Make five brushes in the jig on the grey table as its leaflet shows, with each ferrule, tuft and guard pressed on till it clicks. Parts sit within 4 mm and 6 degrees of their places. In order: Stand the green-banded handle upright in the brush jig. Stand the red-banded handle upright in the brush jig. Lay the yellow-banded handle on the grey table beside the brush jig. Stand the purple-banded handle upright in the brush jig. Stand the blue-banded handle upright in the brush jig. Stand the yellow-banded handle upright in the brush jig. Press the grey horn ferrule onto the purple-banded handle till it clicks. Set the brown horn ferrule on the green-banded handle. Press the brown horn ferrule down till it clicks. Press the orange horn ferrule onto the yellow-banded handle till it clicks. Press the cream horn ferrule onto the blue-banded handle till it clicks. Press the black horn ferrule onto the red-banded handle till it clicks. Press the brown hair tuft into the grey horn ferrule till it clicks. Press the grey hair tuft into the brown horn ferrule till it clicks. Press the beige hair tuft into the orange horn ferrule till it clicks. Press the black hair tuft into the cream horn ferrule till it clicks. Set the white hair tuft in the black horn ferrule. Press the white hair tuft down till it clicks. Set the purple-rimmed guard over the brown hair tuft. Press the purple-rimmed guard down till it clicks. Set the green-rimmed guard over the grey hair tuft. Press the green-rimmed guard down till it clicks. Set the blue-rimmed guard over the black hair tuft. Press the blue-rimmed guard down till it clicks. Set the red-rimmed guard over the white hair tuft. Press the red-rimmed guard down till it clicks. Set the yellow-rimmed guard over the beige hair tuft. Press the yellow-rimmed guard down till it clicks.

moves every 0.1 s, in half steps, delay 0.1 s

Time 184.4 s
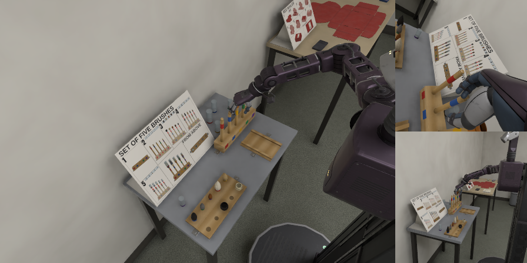C551 R534715440494600505401494488036t513515604i520563605m505563605r491534554l482533548e622652446

R497550386r500500502l501500501
R496550388r500500501l500500501
R495552389
R493554392l500500501
R490554393
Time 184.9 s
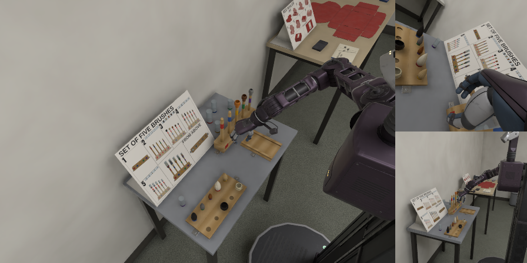C551 R533727415494600505401495488036t513515604i520563605m505563605r492534555l482533550e618663443

R490556393e461570461
R489560394
R488560402
R490558413
R490552430
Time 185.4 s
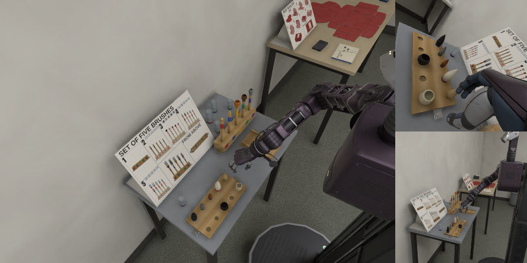C551 R530741389494600504401495488036t513515604i520563605m505563605r492534555l482533550e609681432

R492544454
R495530476
R500516490
hold
hold
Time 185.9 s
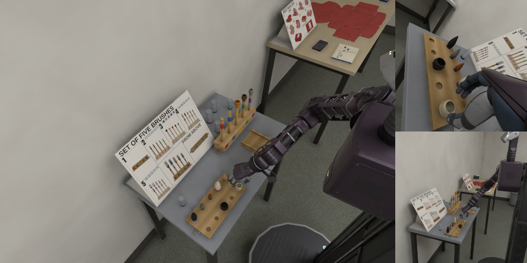C551 R529749381494600505401495488036t513515604i520563605m505563605r492534555l482533550e606690424

hold
hold
hold
R497500500
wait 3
R500514497
R500526497
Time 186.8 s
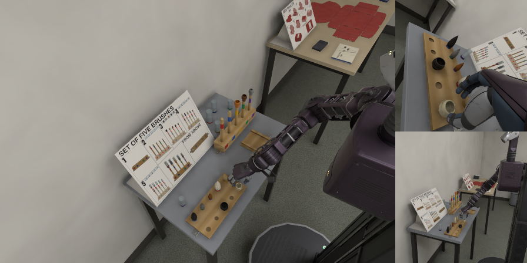C551 R529750381494600505401495488036t513515604i520563605m505563605r492534555l482533550e605690424

R500530497
R498524499501500498500
hold
R500504497
hold
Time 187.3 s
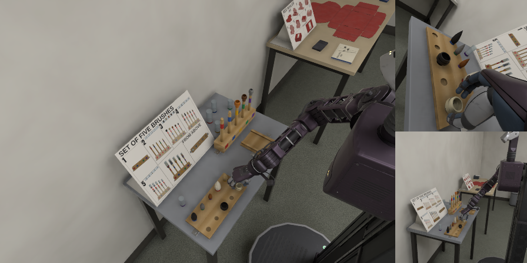C551 R529755381495600505401495488036t513515604i520563605m505563605r492534555l482533550e605692421

Rt500505500i500495500m500495500
R498502499
Rt500505500i500495500m500495500
Rt500504500i500495500m500495500
Rt500504500i500495500m500495500
Rt500504500i500495500m500495500
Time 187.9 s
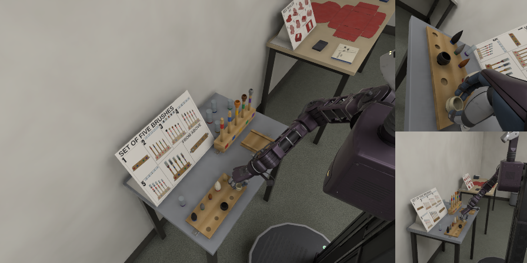C551 R528756381495600505401495488023t513521605i520556605m505556605r492534555l482533550e605692421

Rt500499500i500494500m500500499
Rt500504499i499498499m500498499
Rt501513497i499495498m500494498r500500498l500500499
Rt502521494i498493497m499491497l501500498
R501492498t501516495i499494498m499493497r500500497
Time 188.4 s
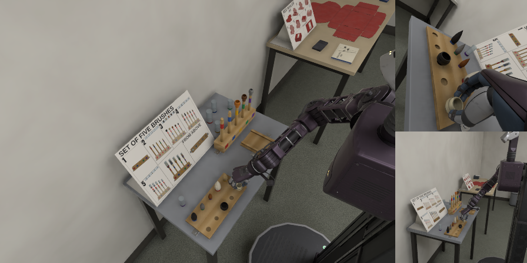C551 R528756381495600505401495488021t513521605i520554605m506555605r492534555l482533550e605692421

R501480498t501515496i499493498m499492497l501501498e496490512
R500466507m500491497r500500498l501500498
R499458519r500500498
R500450540r500500498l500500498
R500442560
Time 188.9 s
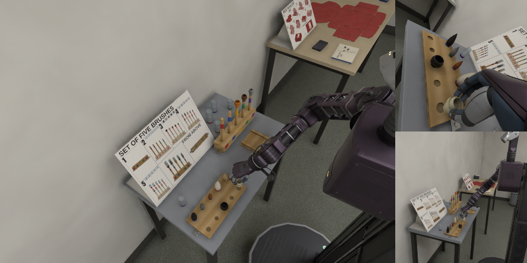C551 R529747385495600505401495488019t513522604i520554605m505554605r492534551l483533546e605687427

R499434579r500500498l500500498
R497432585
R496432589
R495432591r500501498l500501499
R495434591
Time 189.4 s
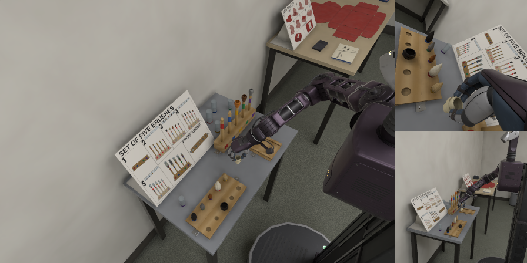C551 R528731407494600505401495487019t513522604i520554605m505554605r492534549l482533544e611671439

R494434592e518426533
R492436591
R489436592r500501499l500501499
R491438590
R489438592
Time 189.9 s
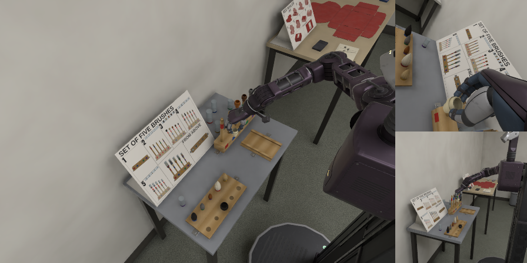C551 R526715430494600505401495487019t513522604i520554605m505554605r492535547l482535543e614655445

R487444588t501516496r499501499
R487454578t501517495i498492498m500491496
R489470562t501519494i498491497m500490495
R492490541t501521493i498490497m500489495
R496502522
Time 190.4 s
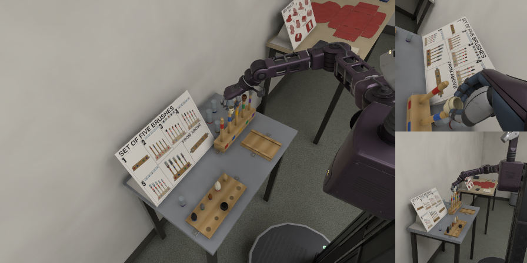C551 R523705449494600505401495488019t513522604i520553605m505554605r491536547l482535543e613650447

hold
R500500500
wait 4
R501498496
hold
R501498496
hold
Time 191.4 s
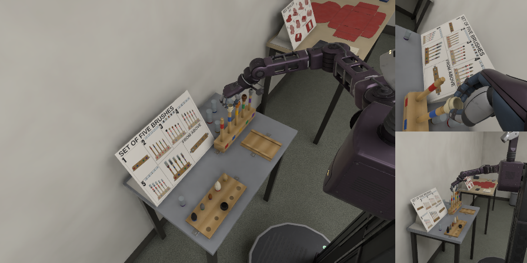C551 R523706450494600505401495488019t512522604i520553605m505554605r491536547l482535543e613650447

hold
R498502496502500501500
R499504494504500501500
R499510494
R501514496
hold
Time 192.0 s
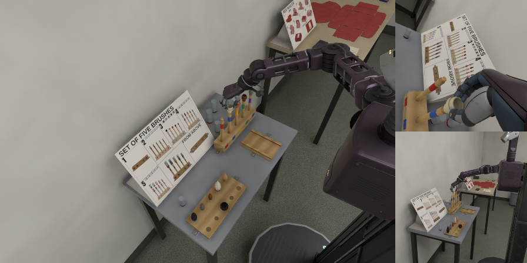C551 R523707449494600507401495488019t512522604i520553605m505554605r491536547l482535543e613650446

hold
hold
R500504497t502523492i499489497m499489495
R500508497t503525491i498489496m499488495
R500516497
R501520498i498489496
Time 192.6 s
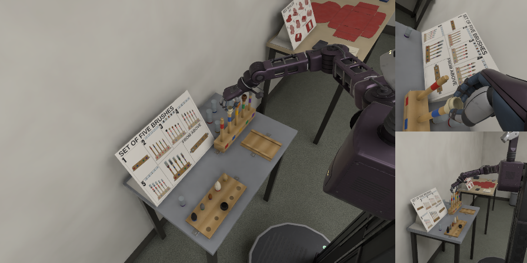C551 R523709449494600507401495488018t513523604i520553605m504554605r491536547l482535543e613652446

R501526498
R501532498
R501534498
R503530500
R502518501
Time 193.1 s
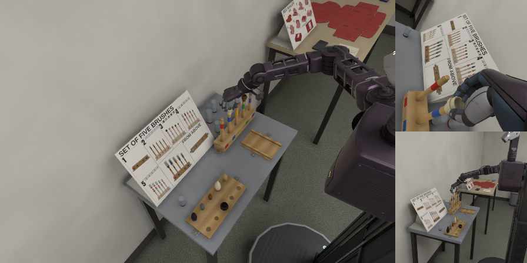C551 R523710449492599507401493488018t512523604i520553605m504554604r491536547l482535543e612652446

R502504501
R500494500
R501486498
R500486497
R501490496
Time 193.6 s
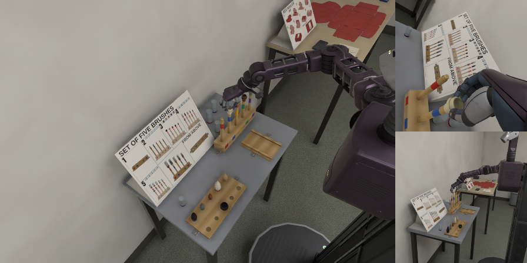C551 R523708450494600507401495488018t513523604i520553605m504554605r491536547l482535543e613651446

hold
hold
hold
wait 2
R500502497
R500508497t501519494i498491497m501491496
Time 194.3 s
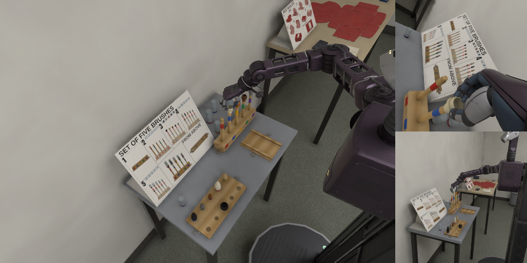C551 R523708449494600507401495488018t513523604i520553605m504554605r491536547l482535543e613651446

R500508497t500507498i499497499m500497499
Rt500499500i500501500m500501500
Rt500497500i500503500m499503500
Rt500499500i500501500m500501500
R502486494t500498500i500502500m500502500
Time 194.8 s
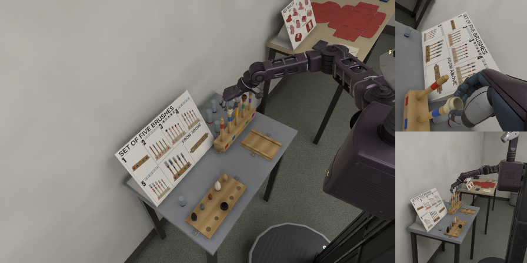C551 R523709449494600507401495488024t512520604i520556605m504556605r491536547l482535543e613652446

R501476488t500493500i500508500m500508500r500500501l500500501e505484504
R501478471t500494500m501507500r500498505l500500503
R500492450m501506500r500499504l500499503
R499508424i500503500r501498504l501498504
R497522403r500499504l500499503
